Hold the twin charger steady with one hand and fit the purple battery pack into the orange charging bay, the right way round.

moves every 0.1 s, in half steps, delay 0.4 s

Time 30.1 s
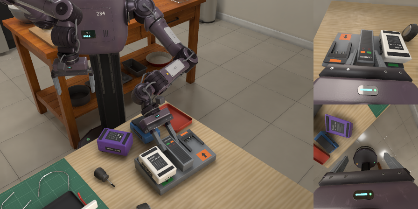C538 R427653470500600500400500490110e368573516 L513689434548561436420500440048e532663545

hold
hold
L494492505
L491482510
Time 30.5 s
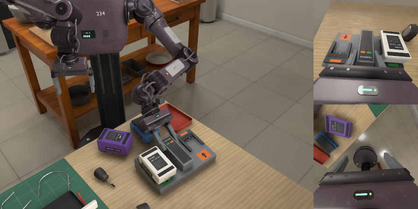C538 R427653470500600500400500491110e368573516 L513689434548560436420500440048e533662545

L484466518
L477450527
L470446529501508498500
L468454522502520499500
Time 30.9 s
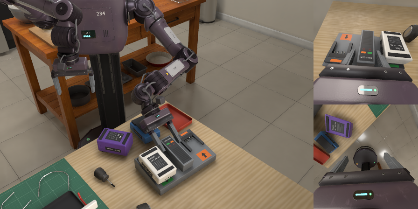C538 R427653470500600500400500491110e368573516 L513688434549560437421500438063e532663545

L469466513502528499537
L470478508503532497500
L472486504503534497500
L472490502503536497500
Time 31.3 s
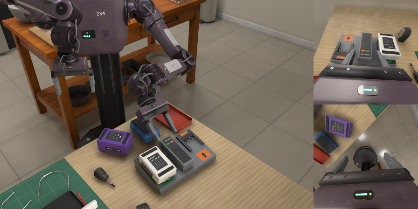C538 R427653470500600500400500491110e368573516 L509679438548560436420500441063e529667546

L472492502503536497500
L472494502502534499500e483512501
L474494503502534499500e483508495
L474494503502534499500
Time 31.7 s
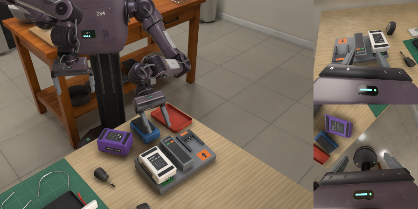C538 R427653470500600500400500491110e368573516 L502674440532561428408503461065e525673550

L474494503502534499500
L474494504503534497500
L474496504503534497500
L474496504504534499500
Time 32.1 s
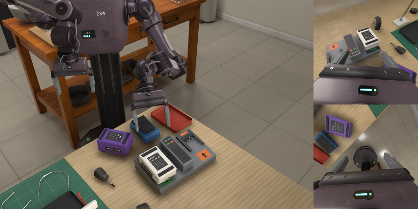C538 R427653470500600500400500491110e368573516 L497673440513562423401505488100e521677551

L474496504504536499500
L473496506503536497500e522474484
L475498507503534497500e535466488
L475498507502534499500e533466487
